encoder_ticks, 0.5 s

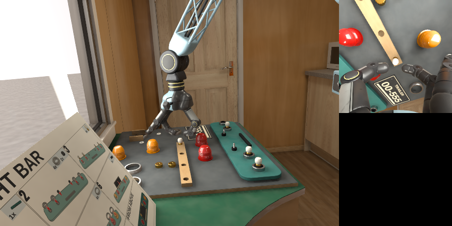R joints -16 45 -20 103 25 36 -3, 727 10 63, 0 1 -100, 96 -27 0, 30, tips 0 -28 158, 30 123 159, 0 25 160, -30 124 157. Torso joints 592. Base. Camera 550 847 381, 24 -94 -26, -97 -22 -9
1869,2561,1819,3219,2333,2460,2009,30,0,-28,158,30,123,159,0,25,160,-30,124,157,592,0,0,2048

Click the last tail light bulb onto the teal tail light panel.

1879,2587,1834,3214,2342,2436,2002,20,0,-23,158,30,125,156,0,20,160,-30,124,157,592,0,0,2048
